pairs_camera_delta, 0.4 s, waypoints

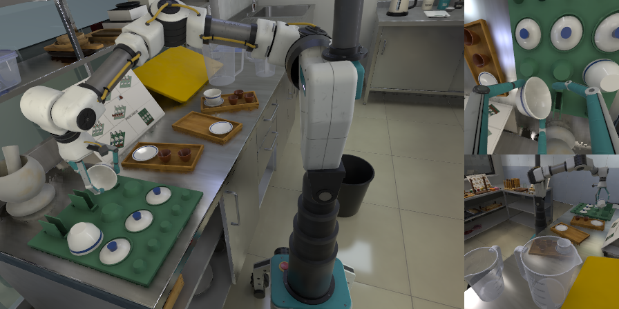R -382 76 827, 2 61 80, -73 55 -40, 72, tips 0 -47 199, 28 16 198, -41 26 200. Base. Camera 1475, -9 -80 -59

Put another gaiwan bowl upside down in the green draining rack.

position x=+12 y=+36 z=+19 rotation rx=+0.3 ry=+0.2 rz=-0.4 grip=-15 thumb thumb_x=+0 thumb_y=+10 thumb_z=-1 index index_x=+0 index_y=+0 index_z=+0 middle middle_x=+11 middle_y=-15 middle_z=-2 | base forward=+0 left=+0 turn_left=+0.0
